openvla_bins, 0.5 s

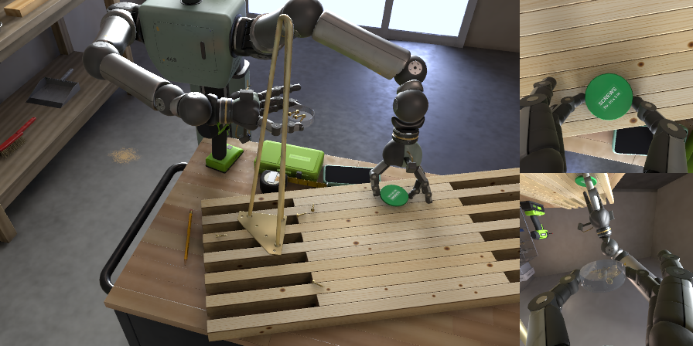R 83 -135 1082, 100 5 2, 2 -69 73, 59, tips 0 -44 145, 23 80 144, 0 32 146, -23 80 144. L 345 48 1183, 0 87 49, -99 -6 9, 67, tips 0 47 145, 23 -79 145, 0 -38 147, -23 -78 145. Camera 906, -1 -73 -69

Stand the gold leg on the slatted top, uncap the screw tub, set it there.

128 128 128 128 128 128 90 128 128 128 128 128 128 128 128 128 128 128 128 127 116 117 128 127 129 195 128 141 128 128 116 121 128 114 127 128 116 121
